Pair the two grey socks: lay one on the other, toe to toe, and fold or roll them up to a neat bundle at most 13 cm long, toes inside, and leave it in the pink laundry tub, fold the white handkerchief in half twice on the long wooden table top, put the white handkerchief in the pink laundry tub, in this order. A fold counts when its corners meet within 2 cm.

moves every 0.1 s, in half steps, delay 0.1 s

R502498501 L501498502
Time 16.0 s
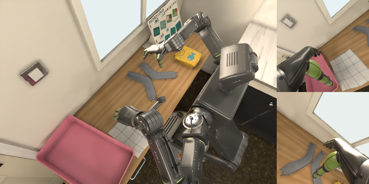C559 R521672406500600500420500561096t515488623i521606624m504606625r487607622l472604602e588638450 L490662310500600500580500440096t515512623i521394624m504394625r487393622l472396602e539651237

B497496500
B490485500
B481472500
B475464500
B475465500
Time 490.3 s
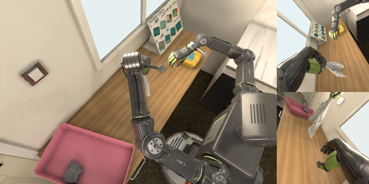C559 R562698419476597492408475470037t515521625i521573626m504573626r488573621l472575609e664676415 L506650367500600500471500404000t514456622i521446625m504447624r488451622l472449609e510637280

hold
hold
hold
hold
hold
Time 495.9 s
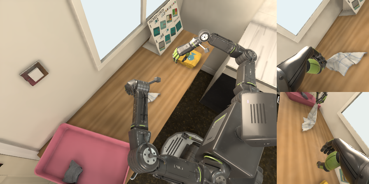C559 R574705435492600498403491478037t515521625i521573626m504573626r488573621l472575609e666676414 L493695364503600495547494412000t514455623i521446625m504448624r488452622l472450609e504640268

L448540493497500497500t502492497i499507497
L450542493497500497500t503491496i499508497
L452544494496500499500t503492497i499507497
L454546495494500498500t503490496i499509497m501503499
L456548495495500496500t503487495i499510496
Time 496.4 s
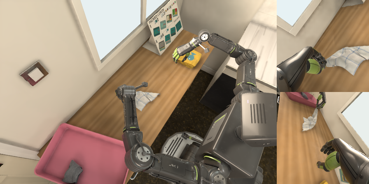C559 R574705435492600498403491478037t515521625i521573626m504573626r488573621l472575609e666676414 L479708362505599491547490412000t514455622i521446625m504448624r488452622l472450609e500649269

L457548496495500496500t503489496i500509497e496530526
L457548496493500496500t503487495i500510496m500503499
L457550496493500496500t504484493i499511495m500504498
L456550495493500496500t504482492i498513495m500505498
L456550493492500498500t504480490i498514494m500506497
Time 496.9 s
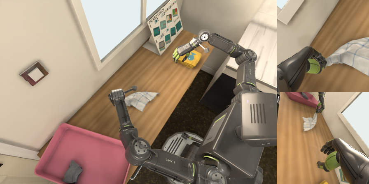C559 R574705435492600498403491478037t515521625i521573626m504573626r488573621l472575609e666676414 L467722361509598484546481413000t514454622i521447625m504448624r488452622l472450609e499659276

L460548494495500496500t504483492i499513495m500505498
L464544496495500496500t505480490i499514494m500506497
L468538495494500498500t505479489i499515493m501506497
L476528497496500499500
L487514496t506482491i501514494
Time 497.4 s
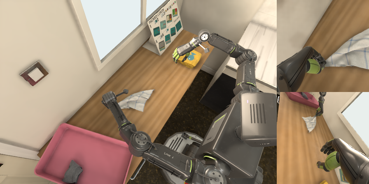C559 R574705435492600498403491478037t515521625i521573626m504573626r488573621l472575609e666676414 L457734360512597478545475415000t511453622i519447625m504448625r488452622l472450609e501671285

L497502497t507480491i501515494
Lt506483492i500513494
Lt504491496i499509496m500504498
Lt504494498i500507497m500503498
hold
R497498495t500498500i500503500m500503500r500502500l500502500 L501498498
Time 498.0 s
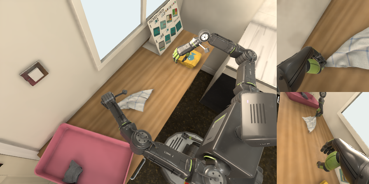C559 R574705435492600498403491478037t515521625i521573626m504573626r488573621l472575609e666676414 L455735360512597477545474415000t512453622i521447625m504446625r488452622l472450609e502673288

R486500483501502498500
R472502467501504498500i500502500m500502500
R458504452501506498500
R447508439501508498500
R439510432501510498500e466494509
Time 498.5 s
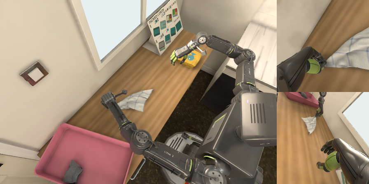C559 R568706429493600498402493480041t515519625i521575626m504575626r488575621l472577609e664676415 L455735360512597477545474415000t512453622i521447625m504446625r488452622l472450609e502673288

R436508429501510498500
R436506429502510501500
R436510429500510500500
R436510429501510498500
R436510429501510498500
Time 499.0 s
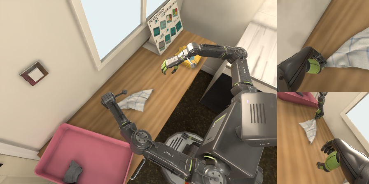C559 R551709410494600499401494490041t515519625i521575626m504575626r488575621l472577609e651675418 L455735360512597477545474415000t512453622i521447625m504446625r488452622l472450609e502673288

R436508427501508498500e422492504
R436510427501508498500e421486500
R436508429501510498500 Le502498507
R436508429501510498500
R436508429500510500500
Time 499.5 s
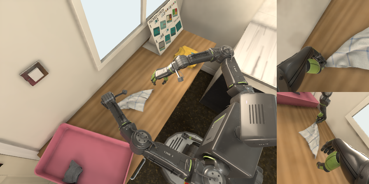C559 R533713391497600500400497498041t515519625i521575626m504575626r488575621l472577609e629672418 L455735360512597477545474415000t512453622i521447625m504446625r488452622l472450609e502673288

R437514429499510498500
R437510429501510498500
R437508429501510498500
R441512432500508500500
R447518440500508500500
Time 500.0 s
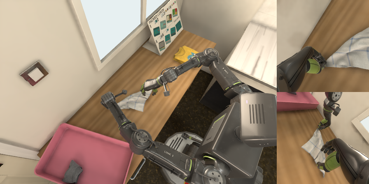C559 R515716372500600500400500508041t515519625i521575626m504575626r488575621l472577609e605671411 L455735360512597477545474415000t512453622i521447625m504446625r488452622l472450609e502673288

R462530458500506500500
R480542475500504500500
R493542489
R499532498e493514496
R502516501
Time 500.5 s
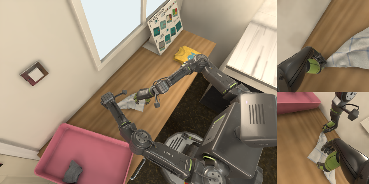C559 R506725362501600500401501513041t515519625i521575626m504575626r488575621l472577609e592676404 L455735360512597477545474415000t512453622i521447625m504446625r488452622l472450609e502673288

R502504499
hold
hold
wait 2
R504498501
hold
